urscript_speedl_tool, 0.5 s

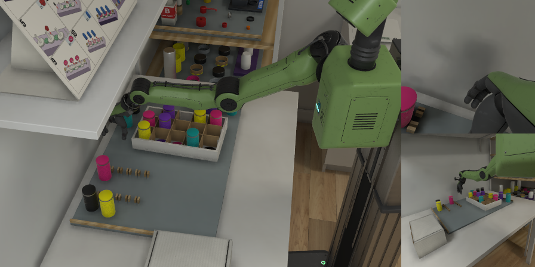R -297 1176 1336, -3 100 -8, -92 0 39, 59, tips 15 10 125, 24 83 126, 6 84 125, -10 40 66. Base. Camera 1293, 0 66 75, 100 0 0

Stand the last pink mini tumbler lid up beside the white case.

speedl(in_tool([0.003, 0.000, 0.000, 0.00, 0.00, 0.00]), a=5)
rq_move(98)
set_thumb([0.000, 0.000, 0.000])
set_index([0.000, 0.000, 0.000])
set_middle([0.000, 0.000, 0.000])
set_ring([0.000, 0.000, 0.000])
set_base([0.000, 0.000, 0.177])
